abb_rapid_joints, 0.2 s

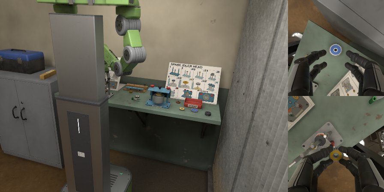R joints -51 -27 65 72 124 143 -58, 305 79 130, 0 -1 -100, -60 -80 1, 13, tips 19 -14 146, 18 15 145, -18 15 146, -18 -16 145. L joints 40 -17 56 65 132 131 -58, 378 452 90, 0 0 -100, 87 50 0, 50, tips 18 33 146, 18 -33 146, -18 -32 146, -18 33 146. Torso joints 805. Base. Camera -1030 -613 626, 89 25 -37, 28 -96 4
T_ROB_R: MoveAbsJ [-51.1,-26.6,64.8,71.6,124.0,142.5,-58.0], vmax, fine, tool0;
T_ROB_R: g_MoveTo 13.1;
T_ROB_R: Set_thumb [19.2,-14.1,145.5];
T_ROB_R: Set_index [18.4,15.1,144.9];
T_ROB_R: Set_middle [-18.4,15.1,145.7];
T_ROB_R: Set_ring [-18.4,-15.8,145.4];
T_ROB_L: MoveAbsJ [40.5,-16.8,55.7,65.3,132.1,131.2,-58.3], vmax, fine, tool0;
T_ROB_L: g_MoveTo 49.8;
T_ROB_L: Set_thumb [18.2,32.9,146.3];
T_ROB_L: Set_index [18.4,-32.8,146.3];
T_ROB_L: Set_middle [-18.4,-32.5,146.3];
T_ROB_L: Set_ring [-18.4,33.1,146.4];
Set_torso [805.4];
Set_base [0.0,0.0,0.0];

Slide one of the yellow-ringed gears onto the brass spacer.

T_ROB_R: MoveAbsJ [-53.1,-15.8,63.0,64.6,121.5,145.6,-50.3], vmax, fine, tool0;
T_ROB_R: g_MoveTo 0.0;
T_ROB_R: Set_thumb [18.5,-2.9,140.7];
T_ROB_R: Set_index [18.4,-0.2,138.3];
T_ROB_R: Set_middle [-18.4,-1.7,138.7];
T_ROB_R: Set_ring [-18.4,0.8,138.4];
T_ROB_L: MoveAbsJ [40.5,-16.8,55.7,65.3,132.2,131.2,-58.3], vmax, fine, tool0;
T_ROB_L: g_MoveTo 49.9;
T_ROB_L: Set_thumb [18.2,33.1,146.3];
T_ROB_L: Set_index [18.4,-32.8,146.1];
T_ROB_L: Set_middle [-18.4,-32.7,146.3];
T_ROB_L: Set_ring [-18.4,33.1,146.2];
